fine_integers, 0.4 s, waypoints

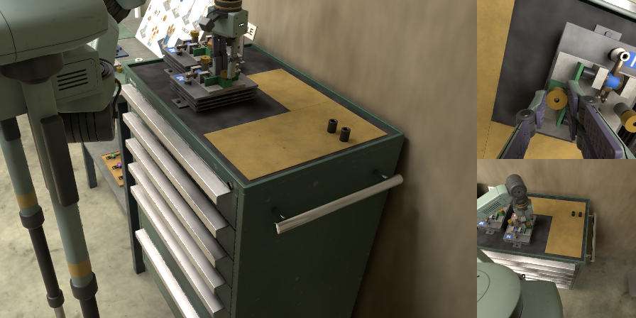R 585 -29 100, 0 0 -100, -14 99 0, 24. Base. Camera -111 -817 545, 57 60 -56, 74 -67 5
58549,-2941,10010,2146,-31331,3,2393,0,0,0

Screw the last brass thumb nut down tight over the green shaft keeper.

58558,-2969,10011,-11100,-29406,32,1542,-6,4,1
